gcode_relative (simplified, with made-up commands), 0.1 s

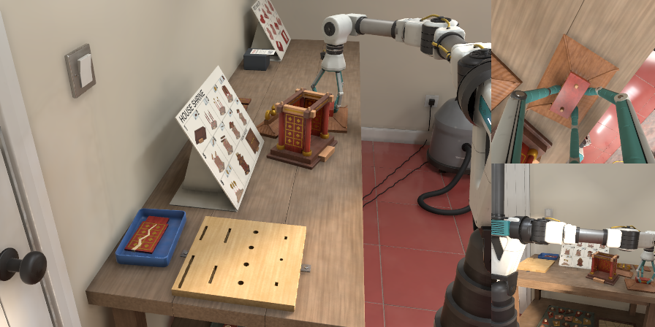R 400 -775 35, 0 0 -100, -100 -3 0, 48, tips 0 -35 202, 23 17 201, -22 17 201. Base. Camera 334 907 724, 20 -85 -49, -98 -22 -2

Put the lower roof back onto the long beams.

G91 G1 X0.0 Y0.0 Z0.0 A0.0 B0.0 C0.0 S32.8
M100 (index) 5.2 1.5 0.5
M100 (middle) -5.2 0.6 0.6
